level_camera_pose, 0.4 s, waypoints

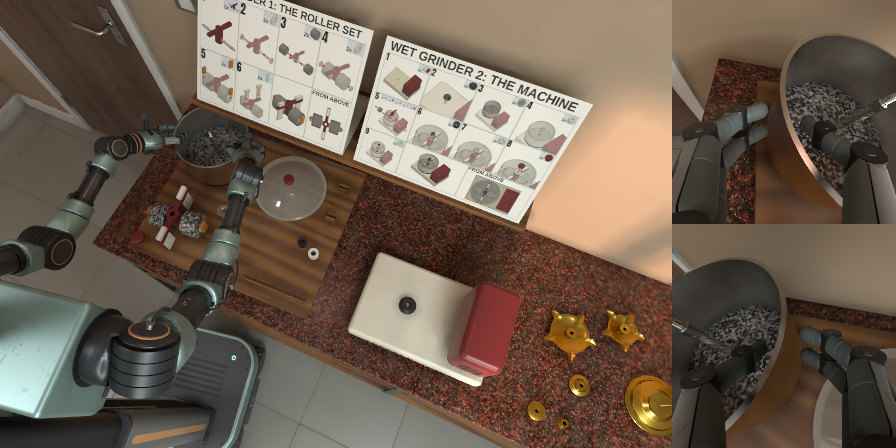R -282 1168 749, -18 61 78, 97 23 5, 32, tips 0 -25 145, 12 23 147, -12 24 147. L -508 1168 798, 49 60 63, 86 -22 -46, 31, tips 0 25 145, 12 -23 147, -12 -23 147. Base. Camera 1300, 0 92 38, 100 0 0
R429792437482561578597523505032t500500500i500500500m500500500 L373792450549560563586478454031t500500500i500500500m500500500 B500500500

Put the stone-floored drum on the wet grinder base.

L373792450549560563586478454032t500501500
